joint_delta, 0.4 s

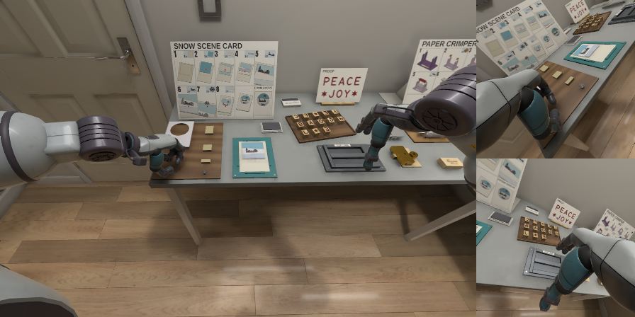R joints 77 53 -45 125 -136 90 -127, 680 -217 156, 0 0 -100, 100 0 0, 119, tips 21 -14 152, 30 130 154, 6 130 155. L joints 16 88 -12 134 46 -44 54, 526 341 32, -2 -12 -99, -99 15 0, 4, tips 24 -41 133, 27 -75 135, 9 -55 92. Torso joints 429. Base. Head 17 51. Camera 212 22 557, 61 18 -77, 29 -96 0

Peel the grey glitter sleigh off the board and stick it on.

R501499499500499501500500 L474545486508398477703499t500500500i500500500m500500500 B500500500
